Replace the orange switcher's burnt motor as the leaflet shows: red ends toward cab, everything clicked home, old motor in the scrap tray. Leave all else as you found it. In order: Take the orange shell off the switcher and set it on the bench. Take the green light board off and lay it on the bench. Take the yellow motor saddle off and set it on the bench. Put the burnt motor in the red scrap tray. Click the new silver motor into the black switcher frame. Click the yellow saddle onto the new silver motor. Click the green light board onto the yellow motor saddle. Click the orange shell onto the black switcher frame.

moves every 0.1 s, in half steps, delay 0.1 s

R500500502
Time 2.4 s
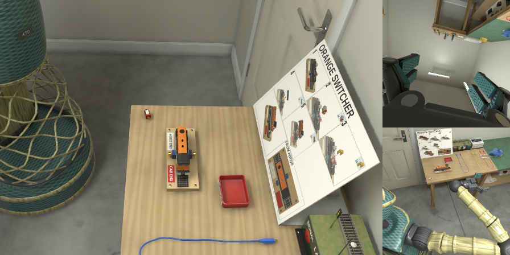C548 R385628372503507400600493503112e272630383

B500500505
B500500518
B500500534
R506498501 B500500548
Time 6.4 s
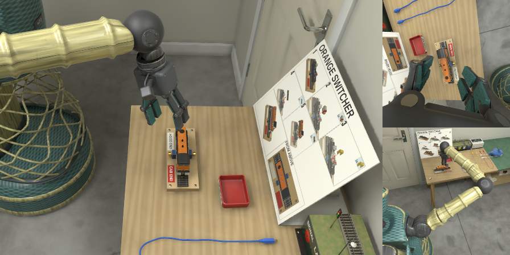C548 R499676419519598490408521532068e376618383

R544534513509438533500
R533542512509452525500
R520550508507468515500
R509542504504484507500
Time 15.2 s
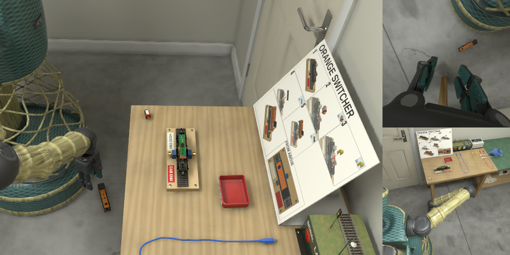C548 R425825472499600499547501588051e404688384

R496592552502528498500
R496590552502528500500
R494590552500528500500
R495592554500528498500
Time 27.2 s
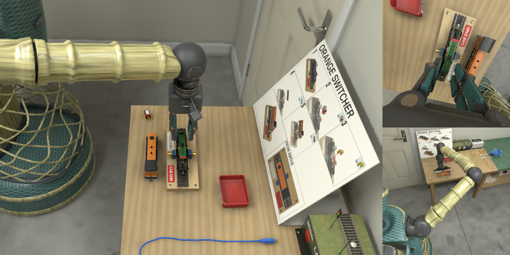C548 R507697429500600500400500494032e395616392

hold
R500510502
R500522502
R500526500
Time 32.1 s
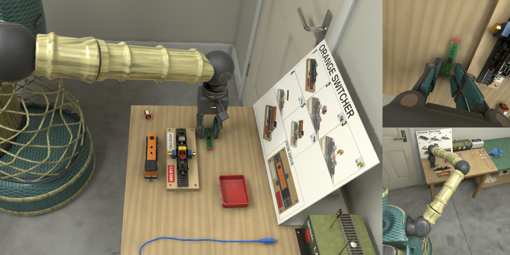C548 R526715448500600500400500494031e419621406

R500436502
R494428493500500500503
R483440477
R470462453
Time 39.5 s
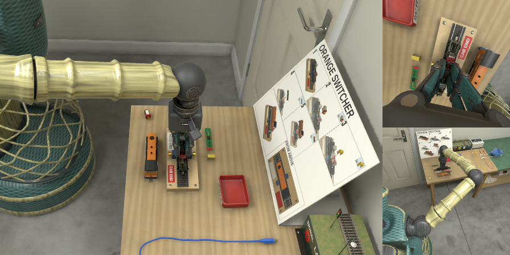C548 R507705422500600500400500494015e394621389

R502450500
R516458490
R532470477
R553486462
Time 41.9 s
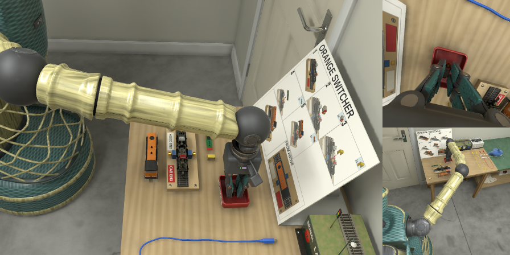C548 R542713396500600500400500495015e423635403

hold
R500502502500500500510
hold
hold
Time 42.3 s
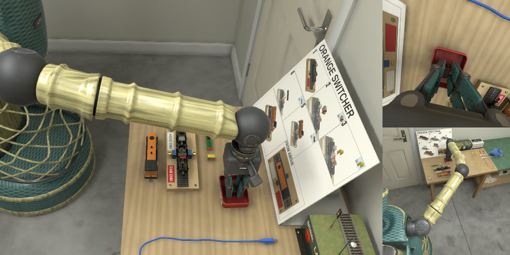C548 R542713397500600500400500495026e423635403

hold
R498490500
R498478500
R498456502
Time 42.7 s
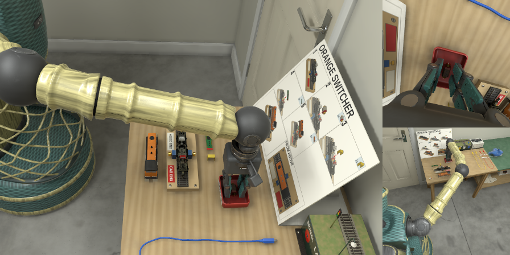C548 R542711396500600500400500495025e423634403

R499430504500500498500
R489414515496498491513
R475416528490498480500e431436473
R461436539485496468500
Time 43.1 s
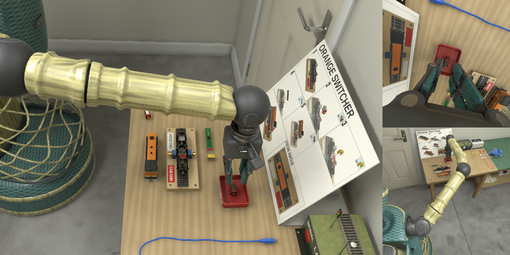C548 R539695399508600496401508494039e415624401

R453462551482494463500
R447480560482492461500
R442486565482492461500
R437486570484492464500
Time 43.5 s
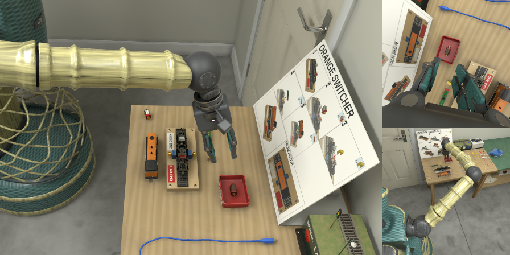C548 R528689412538591483408535485038e392616390

R434488575486490472500
R432494575490490482500
R430498576494492493500
R428500576499492504500
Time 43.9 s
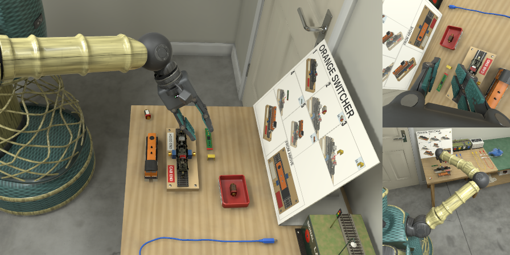C548 R513687428553582479416548476038e378613386

R428504578503492516500
R430508576508492527500
R433510571510492537500
R435512571513490542500
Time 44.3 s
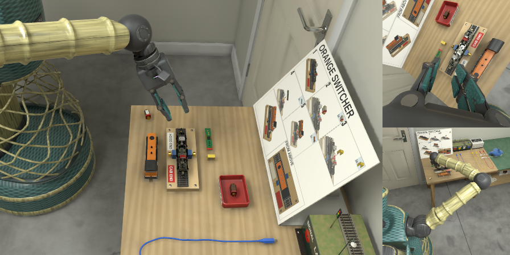C548 R497689444540591485410535472038e377609388

R437514568513490544500e530492516
R441522561513492544500
R447538558515494544500
R458552545514494536500
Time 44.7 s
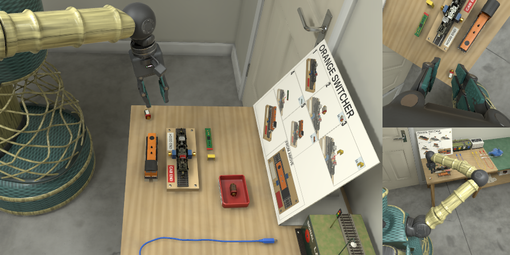C548 R484694458511599496405509469038e383608391

R475560528509496523500
R488554513504498511500
R497536505
R500520502500500502500
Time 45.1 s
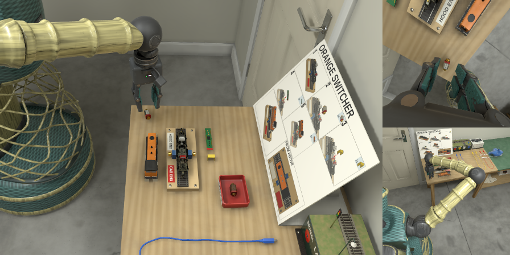C548 R480705461500600500406500467038e389611392

hold
hold
hold
R498514500500502500493
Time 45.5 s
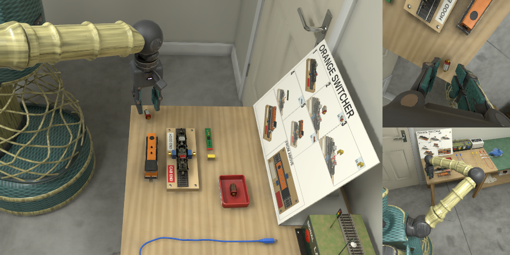C548 R481706461500600500406500467038e390612392

R498530500500504500500
R500540500
R500540502
R500532502
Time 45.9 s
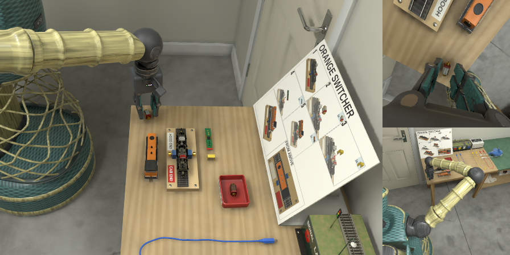C548 R481714461500600500405500469031e392614392

R498520502
R498510502
hold
hold
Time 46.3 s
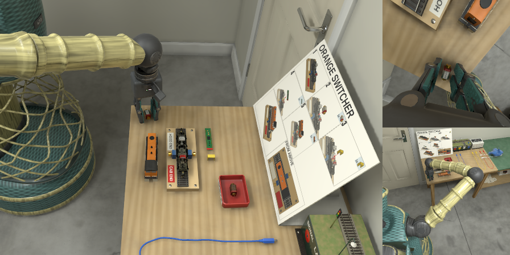C548 R480716462500600500405500469031e393615392

R500498500
R498490500500498500500
R498486502
R498486502500498500500
R500492500
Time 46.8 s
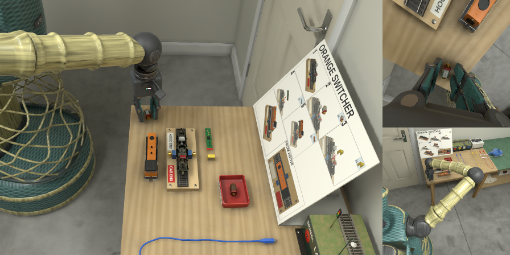C548 R480714462500600500405500468031e392614392

R502496500
hold
hold
R498500502500500500469
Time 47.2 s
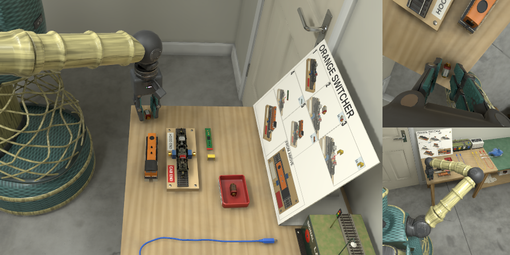C548 R480714461500600500405500468031e392614392

hold
hold
hold
hold
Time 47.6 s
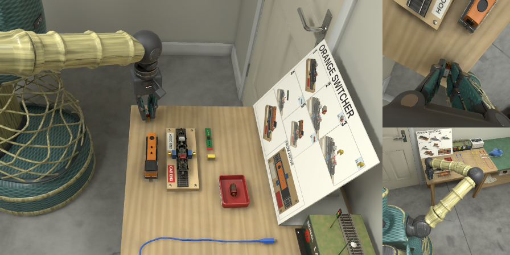C548 R480714462500600500405500468015e392614392

hold
R500484500
R502464500
R505438495
R511424485500502500500
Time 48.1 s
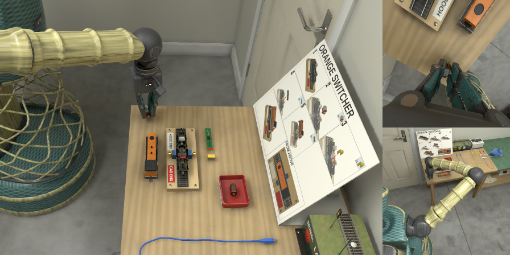C548 R480708461500600500405500468015e389612392

R528440459500510502500
R545464433500514502500
R558488416500516500500
R561500412498518498500
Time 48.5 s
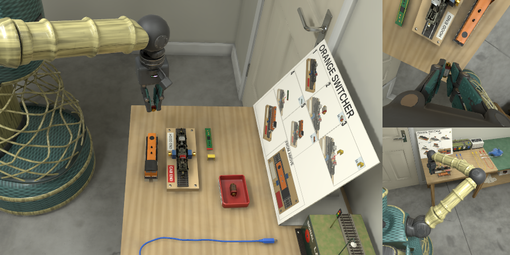C548 R488697450499600501403500475015e387612391

R563502409498520498500
R562502414498518500500
R554502424498516500500
R544502436498514498500
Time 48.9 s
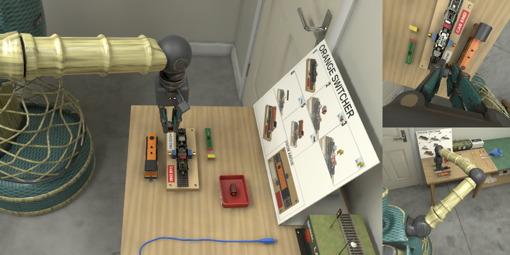C548 R501697431499600501401499488015e392615391

R530500457497508496500
R517498476498506498500
R508498490
hold
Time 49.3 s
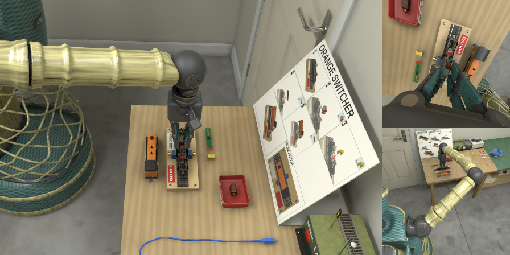C548 R507698422500600500400500495015e394616392

hold
R500508502
R500518500
R502524500
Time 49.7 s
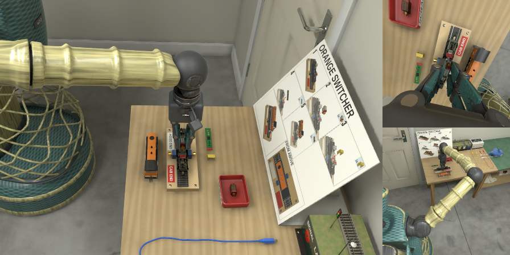C548 R507699422500600500400500495015e394616391

R500526500
R500520500
R500512500
hold
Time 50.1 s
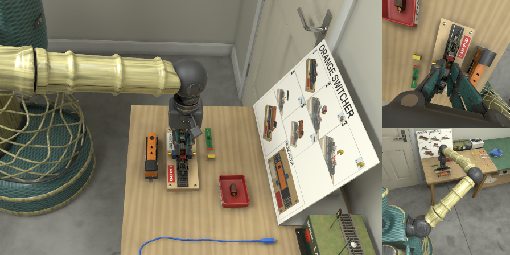C548 R507704422500600500400500495015e395618391

hold
R500498500
R500494500
R500498500
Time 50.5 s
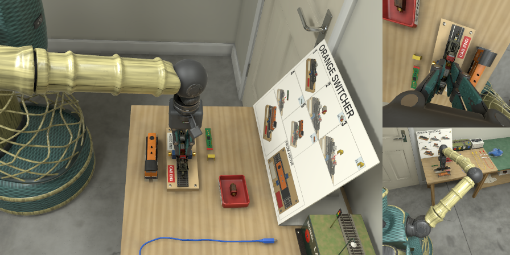C548 R508703422500600500400500495015e395618391

R500506500
hold
hold
R500498502
R500494502
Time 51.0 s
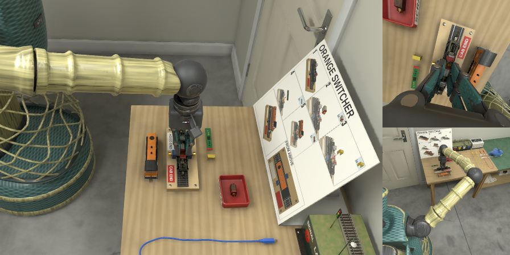C548 R507704422500600499400500495015e395618391

R498498502
R498506502
hold
hold
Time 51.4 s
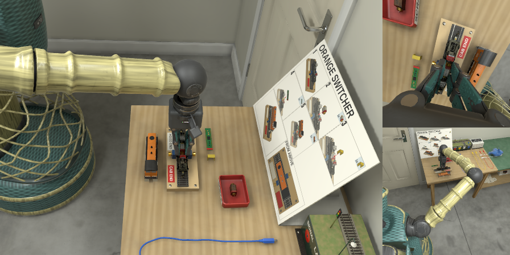C548 R507704422500600499400500495015e395618391

R500498500
R502494500
R502498500
R500506500
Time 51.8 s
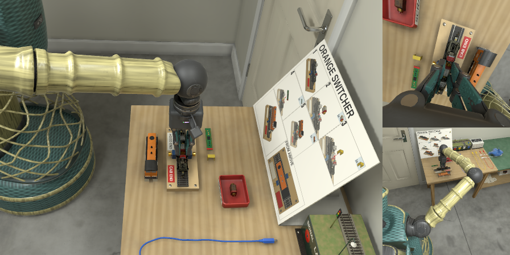C548 R508703422500600500400500495015e395618391

hold
hold
R500498498
R498494498
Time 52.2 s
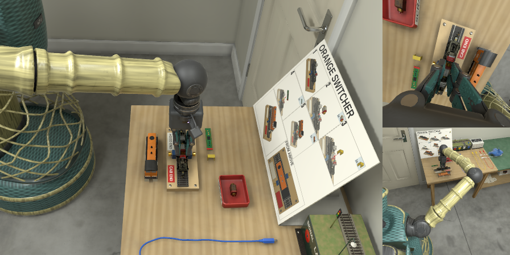C548 R508704421500600500400500495015e395618391

R498498500
R498504500
R498506500
R498506500
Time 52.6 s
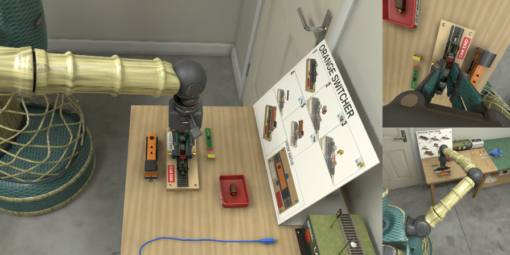C548 R507703421500600499400500495015e394618391

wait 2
R498500502
R498494502
R499500504
R499506504
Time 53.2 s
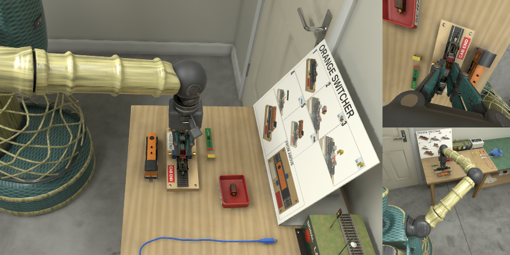C548 R507703421500600500400500495015e394618391

R501506504
R500504502
hold
hold
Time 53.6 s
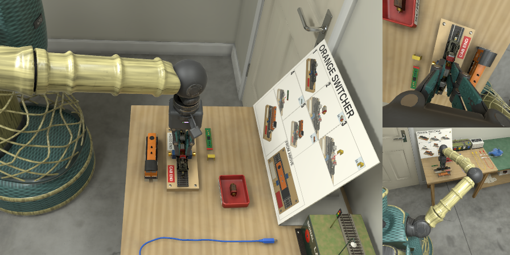C548 R507704422500600499400500495015e395618391

R498498502
R499494504
R499498504
R498506502
hold
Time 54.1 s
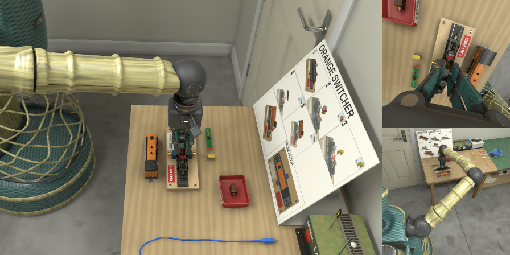C548 R507704422500600500400500495015e395618391

hold
hold
R500504502
R500510502
R500514500
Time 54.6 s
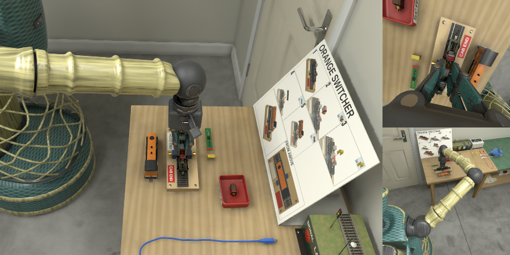C548 R507705422500600500400500495015e395618391

R500518500
R500524500
R498526500
hold
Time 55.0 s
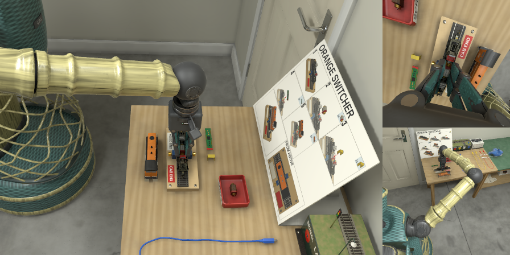C548 R507705422500600500400500495015e395619391

hold
R498518500500500502500
R498510500
R498502500
R498496500
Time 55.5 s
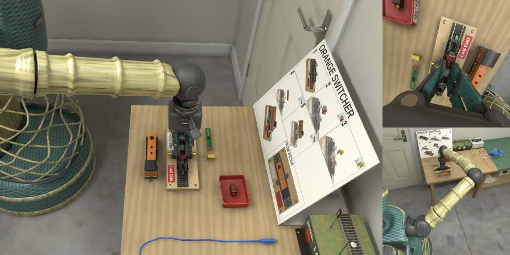C548 R507705422500600500400500495015e395619391

hold
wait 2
R498496502500500502516
hold
R498496502500500500500
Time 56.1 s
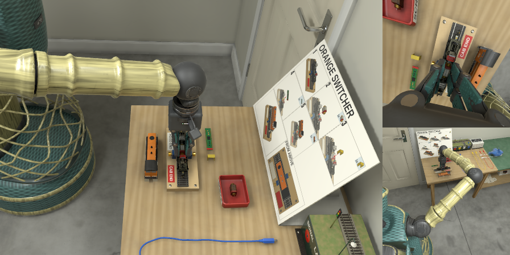C548 R507705422500600500400500495032e395618391

hold
R500494500
R500482500
R504468501500500500503
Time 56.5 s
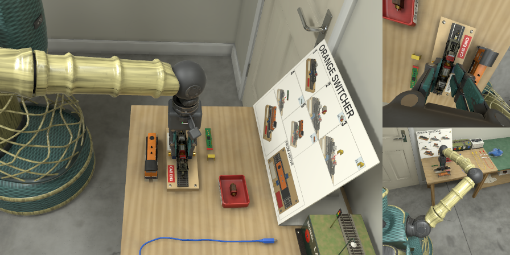C548 R507703422500600500400500495031e394618391

R511458502
R528466498
R554486495
R572506493
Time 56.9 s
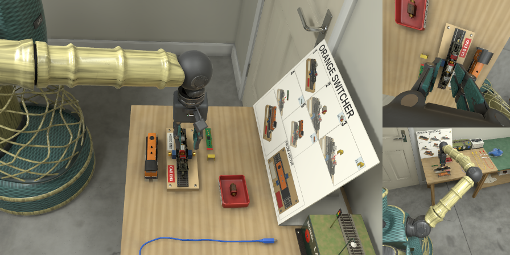C548 R514697422500600500400500495034e399616394

R578516492
R566524492
R540538498
R518542498
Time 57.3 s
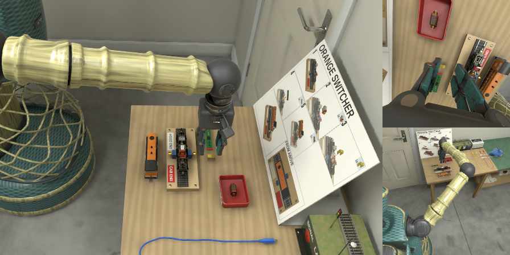C548 R527702420499600500400499495034e411620400

R506532499
R500514500
R498504502
hold
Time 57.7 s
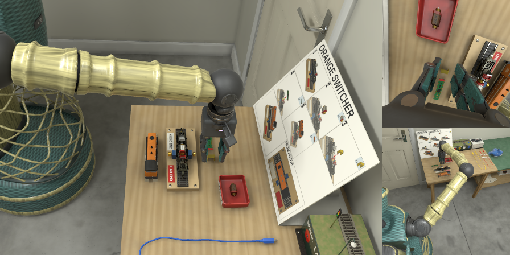C548 R528707420500600500400500495034e412622400

hold
hold
R500506500
R500516502
R500526502
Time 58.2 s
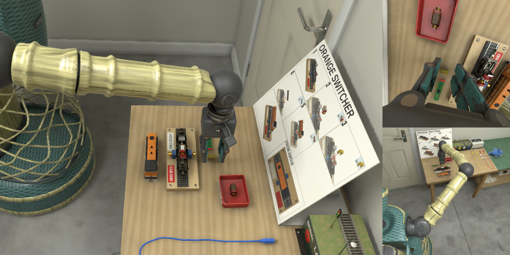C548 R528709420500600500400500495034e413623400

R498530500
R498524500
R500514502
R500506502
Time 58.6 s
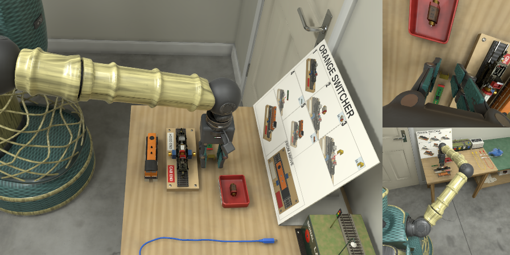C548 R528714420500600500400500495034e414625400

hold
hold
R500498500500500500466
hold
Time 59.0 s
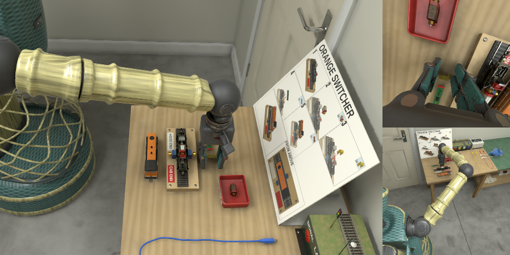C548 R528714420500600500400500495034e414625400

hold
hold
hold
hold
R500486502
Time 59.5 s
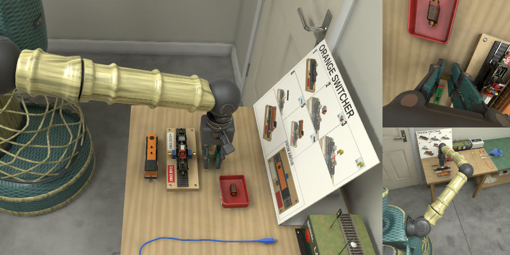C548 R528714420500600500400500495019e414625400

R498468502e495480505
R492442502
R482426502
R456438497
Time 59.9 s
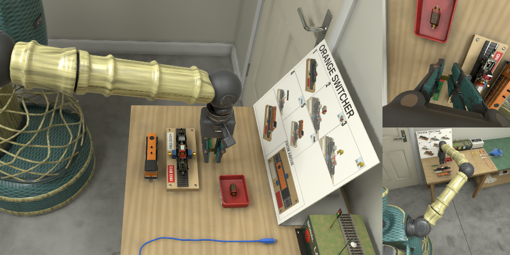C548 R526703420500600500400500495019e410620400

R433460493
R425482493
R432496496
R451502498
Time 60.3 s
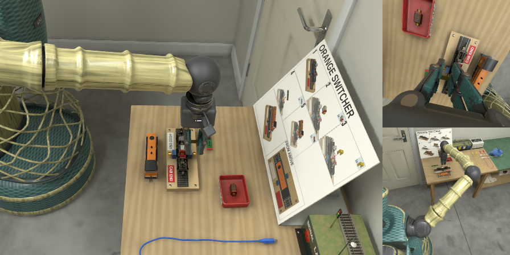C548 R511698418501600500400501495019e396617392

R471502498
R488500500
hold
hold
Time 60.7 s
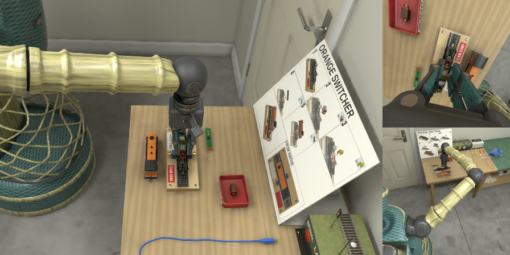C548 R508698418500600500400500495019e393617390

hold
R498510500
R498520500
R500526500
R500522502
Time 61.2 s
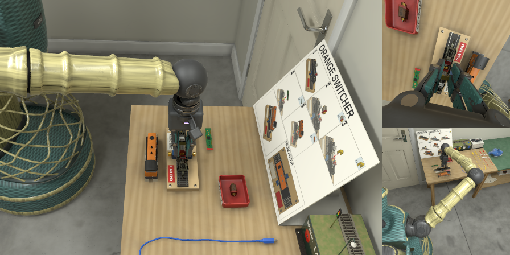C548 R507701418500600500400500495019e393618390

R500516502
R498512502
hold
hold
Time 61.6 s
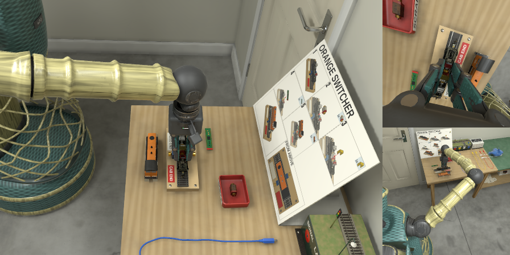C548 R507705418500600500400500495019e394619390

R500510500
R500518500
R500524502
R498530502
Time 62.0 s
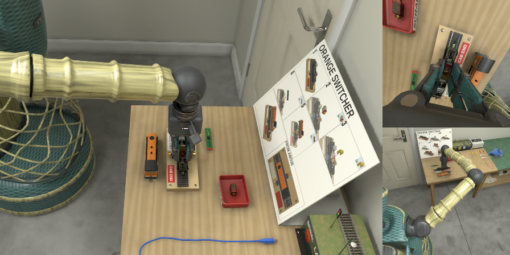C548 R507705418501600500400501495019e394620389

hold
R498528500
hold
hold
R498518500
